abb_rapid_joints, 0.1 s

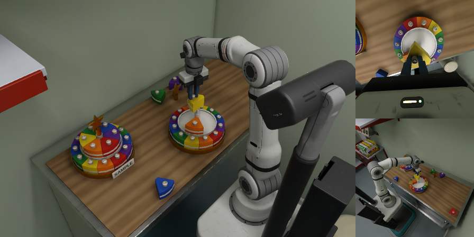R joints 17 7 108 -1 66 -2, 476 -133 1130, -1 -1 -100, -26 -97 1, 18. Torso joints 511. Base. Camera -180 646 1941, 51 -53 -68, -72 -69 0
MoveAbsJ [17.5,6.8,107.8,-0.5,65.5,-2.1], vmax, fine, tool0;
g_MoveTo 17.7;
Set_torso [510.6];
Set_base [0.0,0.0,0.0];

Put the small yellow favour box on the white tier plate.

MoveAbsJ [12.9,7.4,107.5,-0.1,65.0,-2.2], vmax, fine, tool0;
g_MoveTo 15.0;
